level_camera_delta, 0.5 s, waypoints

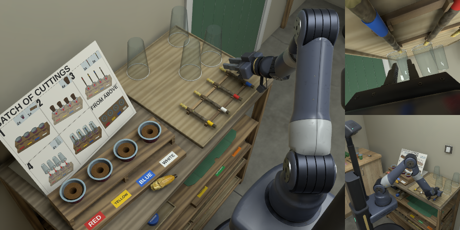R 222 1073 1075, -67 47 57, -65 -1 -76, 27. Base. Camera 1139, 1 79 61, 100 -1 0

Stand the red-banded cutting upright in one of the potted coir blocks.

R500500500 B472526500
